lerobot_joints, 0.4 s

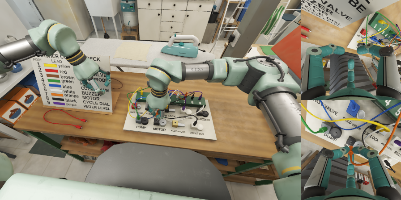R joints 87 12 -94 108 -127 105 -27, 408 15 925, 0 0 -100, 0 -100 0, 8, tips 0 -12 146, 9 7 146, -10 6 146. L joints 92 61 -86 109 -105 98 -12, 454 265 1010, 0 -31 -95, 87 -47 15, 34, tips 0 25 133, 21 -13 132, -22 -12 132. Torso joints 377. Base. Camera 102 11 1406, 62 7 -78, 12 -99 0
{"right_j1.pos": 87.1, "right_j2.pos": 12.4, "right_j3.pos": -93.7, "right_j4.pos": 108.2, "right_j5.pos": -127.4, "right_j6.pos": 104.8, "right_j7.pos": -27.1, "right_grip.pos": 5, "right_thumb_x.pos": 0.0, "right_thumb_y.pos": -12.1, "right_thumb_z.pos": 146.2, "right_index_x.pos": 9.4, "right_index_y.pos": 7.2, "right_index_z.pos": 146.0, "right_middle_x.pos": -10.0, "right_middle_y.pos": 5.6, "right_middle_z.pos": 146.2, "left_j1.pos": 91.8, "left_j2.pos": 61.1, "left_j3.pos": -85.7, "left_j4.pos": 109.2, "left_j5.pos": -105.4, "left_j6.pos": 98.4, "left_j7.pos": -12.0, "left_grip.pos": 24, "left_thumb_x.pos": 0.0, "left_thumb_y.pos": 24.8, "left_thumb_z.pos": 132.5, "left_index_x.pos": 21.4, "left_index_y.pos": -12.8, "left_index_z.pos": 132.1, "left_middle_x.pos": -21.5, "left_middle_y.pos": -12.2, "left_middle_z.pos": 132.5, "t1.pos": 377.4, "forward.pos": 0.0, "left.pos": 0.0, "turn_left.pos": 0.0}

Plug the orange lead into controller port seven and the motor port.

{"right_j1.pos": 84.1, "right_j2.pos": 12.2, "right_j3.pos": -95.6, "right_j4.pos": 106.8, "right_j5.pos": -129.2, "right_j6.pos": 102.6, "right_j7.pos": -26.6, "right_grip.pos": 5, "right_thumb_x.pos": 0.0, "right_thumb_y.pos": 6.2, "right_thumb_z.pos": 136.0, "right_index_x.pos": -11.8, "right_index_y.pos": -6.9, "right_index_z.pos": 130.8, "right_middle_x.pos": 13.0, "right_middle_y.pos": -7.7, "right_middle_z.pos": 130.1, "left_j1.pos": 91.8, "left_j2.pos": 61.1, "left_j3.pos": -85.7, "left_j4.pos": 109.2, "left_j5.pos": -105.4, "left_j6.pos": 98.4, "left_j7.pos": -12.0, "left_grip.pos": 24, "left_thumb_x.pos": 0.0, "left_thumb_y.pos": 25.2, "left_thumb_z.pos": 132.5, "left_index_x.pos": 20.8, "left_index_y.pos": -12.0, "left_index_z.pos": 132.0, "left_middle_x.pos": -21.3, "left_middle_y.pos": -11.9, "left_middle_z.pos": 132.0, "t1.pos": 377.4, "forward.pos": 0.0, "left.pos": 0.0, "turn_left.pos": 0.0}
